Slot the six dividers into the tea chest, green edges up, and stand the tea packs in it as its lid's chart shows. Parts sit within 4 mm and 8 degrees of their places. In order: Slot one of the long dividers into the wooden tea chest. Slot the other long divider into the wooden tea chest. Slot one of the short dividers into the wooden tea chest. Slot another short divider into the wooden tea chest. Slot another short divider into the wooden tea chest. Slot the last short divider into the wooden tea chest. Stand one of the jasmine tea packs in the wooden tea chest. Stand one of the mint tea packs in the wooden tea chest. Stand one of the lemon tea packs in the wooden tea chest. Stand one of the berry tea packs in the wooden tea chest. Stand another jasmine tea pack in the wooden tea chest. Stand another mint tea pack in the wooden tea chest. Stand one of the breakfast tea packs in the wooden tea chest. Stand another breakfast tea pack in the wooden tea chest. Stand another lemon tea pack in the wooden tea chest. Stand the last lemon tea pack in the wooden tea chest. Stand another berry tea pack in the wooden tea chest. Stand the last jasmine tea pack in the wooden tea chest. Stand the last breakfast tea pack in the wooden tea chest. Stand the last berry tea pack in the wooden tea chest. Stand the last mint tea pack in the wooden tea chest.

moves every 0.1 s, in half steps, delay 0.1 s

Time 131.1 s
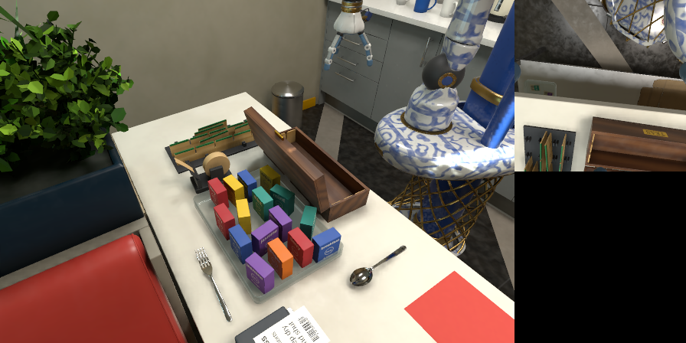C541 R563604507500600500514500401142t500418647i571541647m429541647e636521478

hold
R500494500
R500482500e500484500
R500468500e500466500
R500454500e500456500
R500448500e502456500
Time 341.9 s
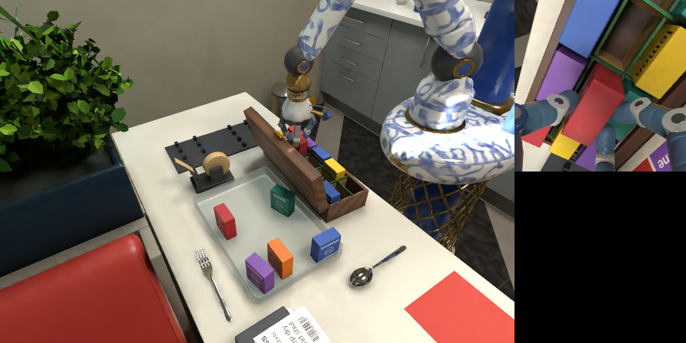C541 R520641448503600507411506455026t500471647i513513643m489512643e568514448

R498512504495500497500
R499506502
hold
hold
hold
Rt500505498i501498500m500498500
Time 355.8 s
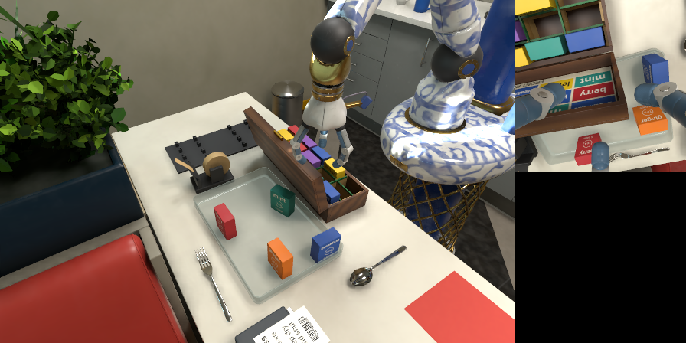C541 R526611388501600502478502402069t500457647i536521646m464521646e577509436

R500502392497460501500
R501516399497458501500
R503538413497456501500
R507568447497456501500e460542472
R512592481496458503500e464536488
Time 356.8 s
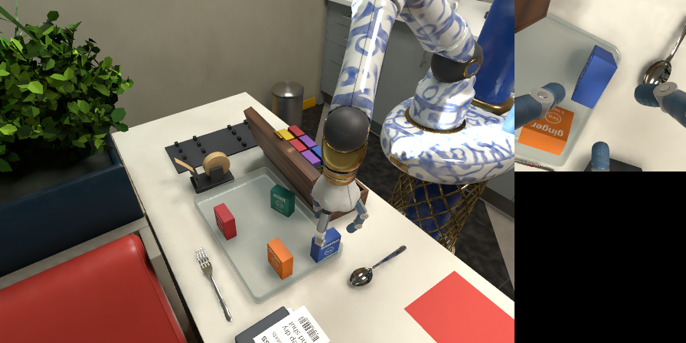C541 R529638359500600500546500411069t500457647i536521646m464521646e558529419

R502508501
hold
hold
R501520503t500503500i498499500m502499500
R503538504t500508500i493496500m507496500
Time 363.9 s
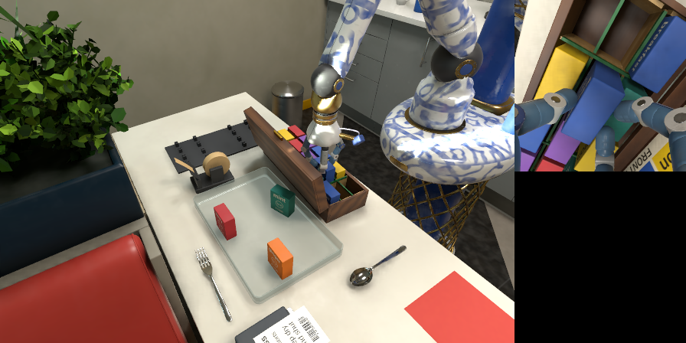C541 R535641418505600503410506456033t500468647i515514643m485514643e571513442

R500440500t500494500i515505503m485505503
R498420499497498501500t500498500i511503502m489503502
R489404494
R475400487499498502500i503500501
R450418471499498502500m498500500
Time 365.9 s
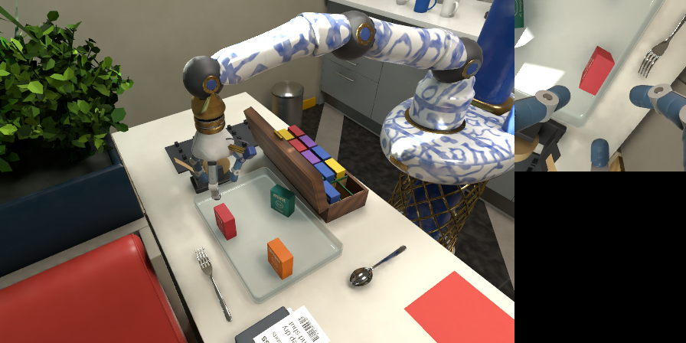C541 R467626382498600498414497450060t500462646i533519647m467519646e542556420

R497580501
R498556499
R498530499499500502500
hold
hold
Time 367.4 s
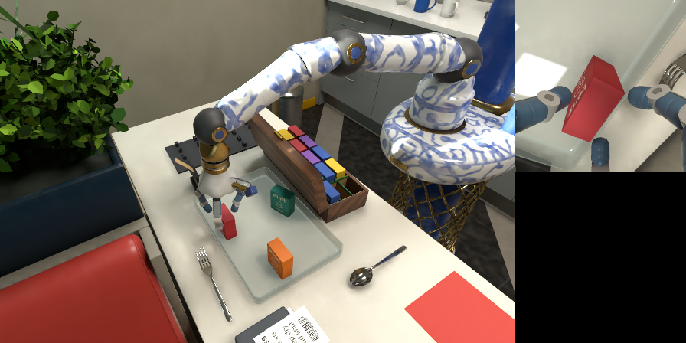C541 R466648382496600497414495449057t500463646i531518646m469518646e539565420

hold
R500500500
Rt500505500i496498500m504497500
R500502500t500510500i491495500m509495500
Rt500511500i490494500m509494500
Rt500503499i496498499m504498499
Rt500509496i488493495m512493495
Rt500518492i479487489m521487489
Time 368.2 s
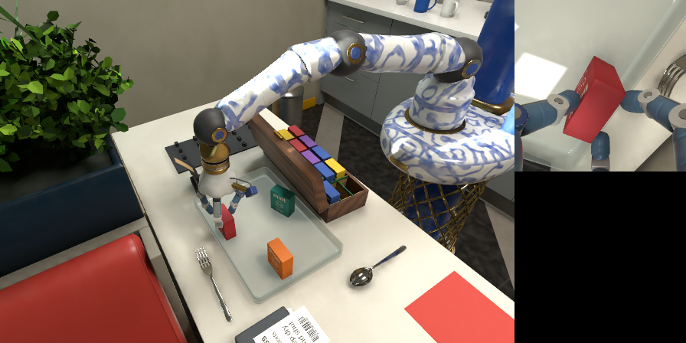C541 R466649382496600497414495449041t500471647i524514647m476515646e539566420

R500490500t500522491i475485486m525485486
R500472500t500522491i482486489m518486489
R500446500t500525489i490486493m510486493
R502422501t500522491i498487497m502487497
R506404501t500520492i500487498m499487498
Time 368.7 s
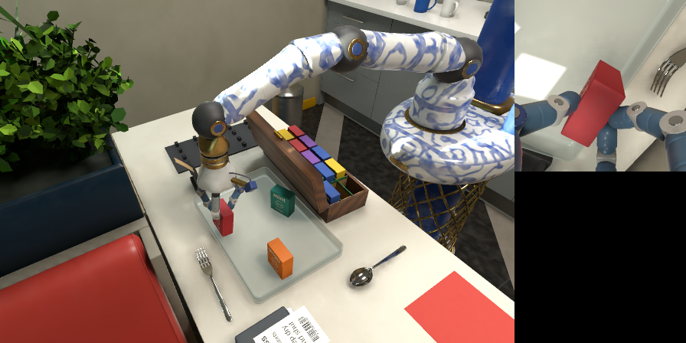C541 R466643382496600497414495449022t500472646i508512640m492512640e540563420

R514396503t500518493i503487499m497487499
R521392507503502499500t500517494i505487500m495488500e519440512
R529390509505502498500t500516494i507489500m493489500e523440512
R540394510505502498500t500516495i508490501m492490501
R553400512505502498500t500515495i510491501m490492502
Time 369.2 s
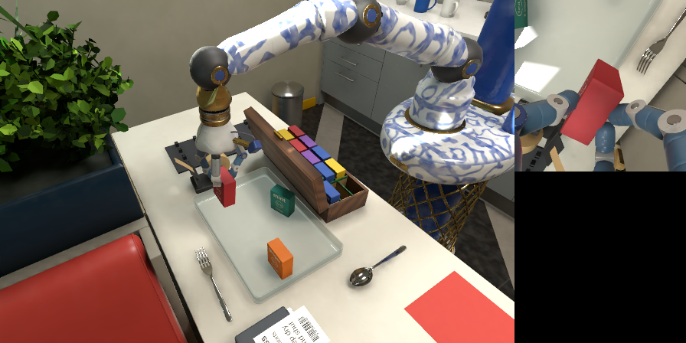C541 R470616383495600499414495450023t500471646i509511642m490511642e545547423

R568410517505502498500t500514495i510492502
R584426521506502497500t500513496i499496499m501497499
R598448524506502497500t500512496i496497497m504497497
R606468526506502497500i495496497m504496497
R611484529i497495497
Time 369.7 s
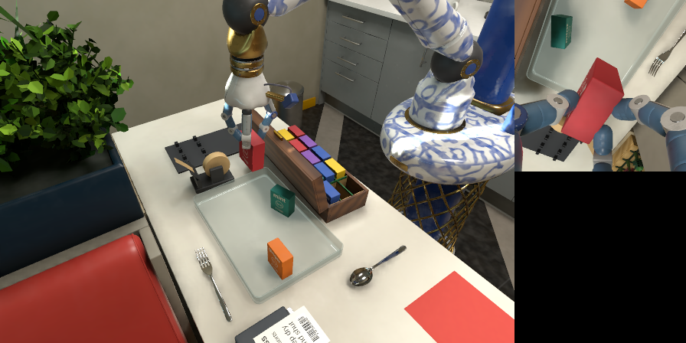C541 R489595387495600504413498451028t500471647i514512644m486512644e560523429

R611494529505502496500
R612504527506502497500
R612514527506502497500t500513496i497494498
R608530527506502497500t500513495i496494497m504494497
R600548525506502497500
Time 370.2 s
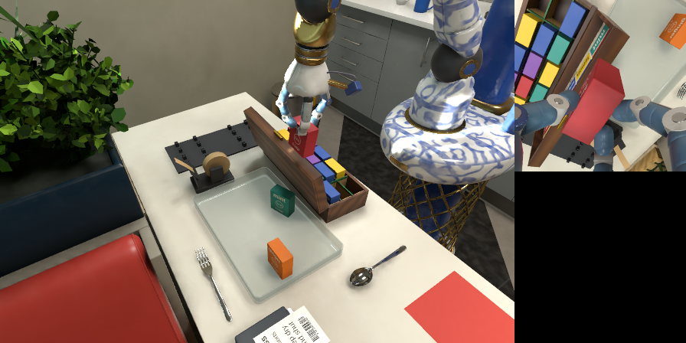C541 R518594395496600508412500452028t500471647i514512643m486512643e583506436

R585570520505502496500
R569586518505504496500
R555594515505502498500
R544596512505502498500t500513495i495493497m505493497e469512490
R530582507e460516490
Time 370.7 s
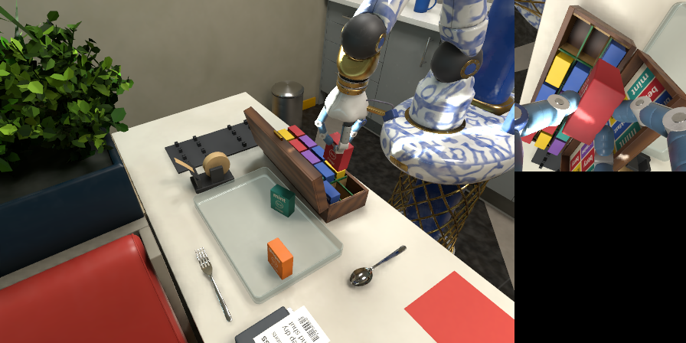C541 R539613400498599513411504454028t500472647i514512643m486512643e591503436

R518562505
R511536501500500500500
R504514500
R500502500
hold
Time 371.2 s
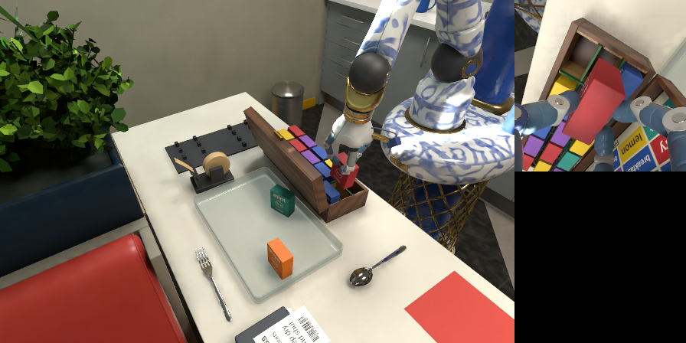C541 R544627401498599515411505455027t500472647i514512643m486512643e584506434

hold
R499504502502500501500
R499512502504502502500
R500524500
R500532500
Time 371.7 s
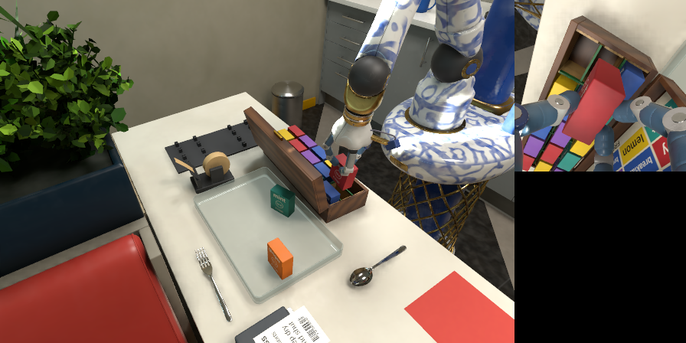C541 R544629402498599516410505456027t500472647i514512643m486512643e583507433

R500530500
R500524500
R504518497
R504512493
R502510496498500499500
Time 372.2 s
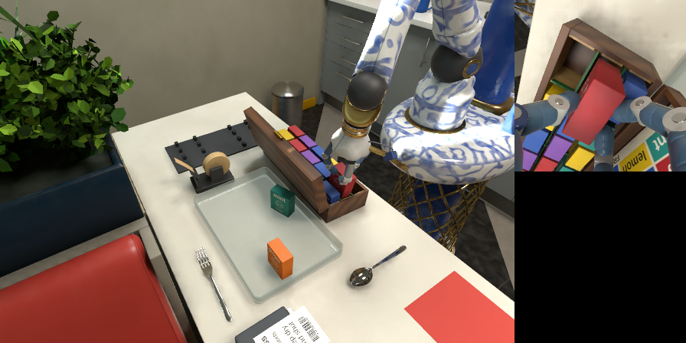C541 R544636401498599516411505456027t500472647i514512643m486512643e578510430

R499510502496500498500
R496514507492500498500
R494518508488500496500
R493524510488500493500
R493526510488500493500
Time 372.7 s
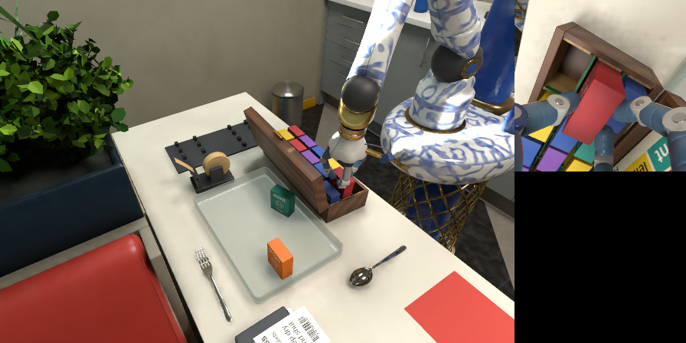C541 R544640402500600510411505455027t500472647i514512643m486512643e575511431

R495522506491500495500
R496514503495500497500
hold
hold
hold
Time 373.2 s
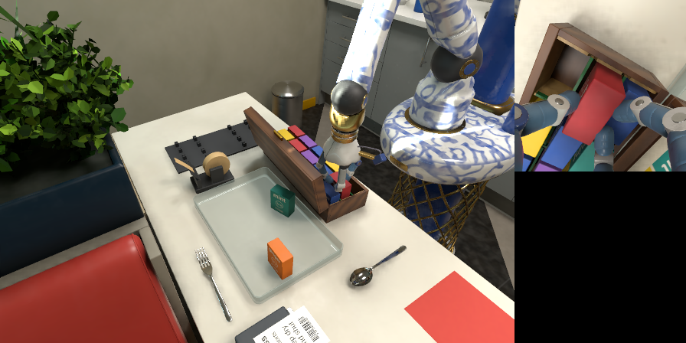C541 R543644403504600504411505455027t500472647i514512643m486512643e570514434

Rt500507498i498496499m502496499
Rt500501500i499500500m501500500
R500496500t500499500i501500500m499500500
R500492500t500499500i502501500m498501500
R500492500t500498500
R500488500t500498499i503501500m497501500
R500476500t500492499i512504502m488505502
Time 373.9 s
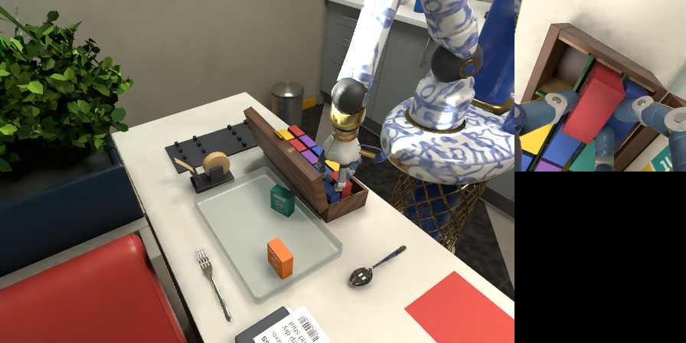C541 R543643403504600504411505455032t500469647i515514643m485514643e571513434

R503460499500502500500t500487500i518507503m482507503
R513440500504518500500t500484500i522509502m478509502
R525424500509538500500t500488500i517508501m483507501
R533412497513554500500t500494500i511505501m489505501
R534408495518564500500
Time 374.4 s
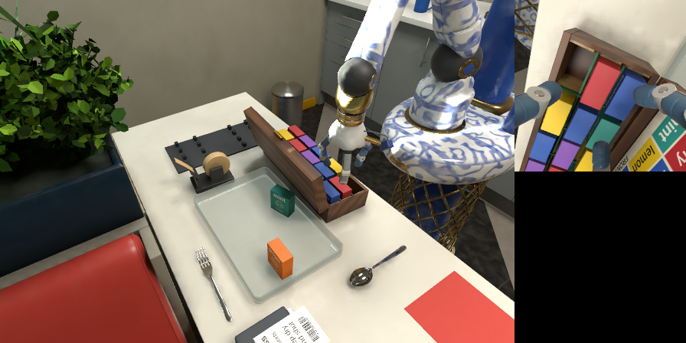C541 R545630403504600507406506468073t500452647i537522646m463522646e582507436

R518418491520568501500m497501500
R499434488519570503500
R478456486513570505500i501500500
R461472484508570506500
R444486482506572505500
